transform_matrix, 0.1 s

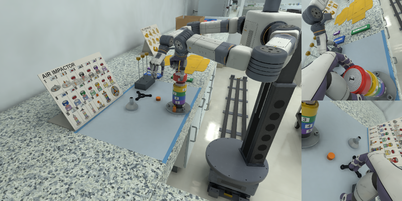R 618 -28 118, 0 0 -100, 56 83 0, 63, tips 15 8 124, 23 85 125, 7 86 126, -10 40 66, -21 39 59. L 502 181 205, 0 1 -100, -10 99 1, 66, tips 15 -4 124, 23 -85 126, 6 -85 125, -10 -42 56, -22 -42 51. Base. Camera 594 1094 567, 6 -87 -49, -100 -6 0
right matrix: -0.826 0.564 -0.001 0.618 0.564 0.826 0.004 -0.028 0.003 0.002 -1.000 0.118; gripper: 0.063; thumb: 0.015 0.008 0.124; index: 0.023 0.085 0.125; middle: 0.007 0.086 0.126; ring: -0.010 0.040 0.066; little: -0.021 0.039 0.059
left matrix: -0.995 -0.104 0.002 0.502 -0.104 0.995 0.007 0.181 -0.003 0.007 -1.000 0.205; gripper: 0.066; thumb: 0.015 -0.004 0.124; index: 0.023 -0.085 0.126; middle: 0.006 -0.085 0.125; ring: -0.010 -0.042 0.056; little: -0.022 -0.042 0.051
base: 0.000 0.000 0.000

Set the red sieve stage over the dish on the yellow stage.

right matrix: -0.819 0.573 0.001 0.620 0.573 0.819 0.002 -0.029 0.000 0.002 -1.000 0.114; thumb: 0.015 0.007 0.124; ring: -0.010 0.040 0.065
left matrix: -0.997 -0.082 0.003 0.500 -0.082 0.997 -0.002 0.180 -0.003 -0.002 -1.000 0.199; gripper: 0.051; thumb: 0.016 -0.020 0.124; index: 0.023 -0.078 0.126; middle: 0.006 -0.076 0.124; ring: -0.011 -0.042 0.057
